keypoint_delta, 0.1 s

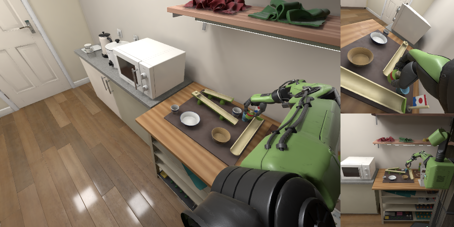R 436 538 545, -4 100 -1, -71 -2 71, 28, tips 15 24 124, 24 67 126, 6 67 126, -10 43 55. Base. Head -40 45. Camera 693, 0 71 71, 100 0 0

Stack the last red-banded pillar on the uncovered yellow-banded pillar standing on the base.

R501499497490499512511500491t501521494i499487496m500489496r500500500 B450502456 E500500
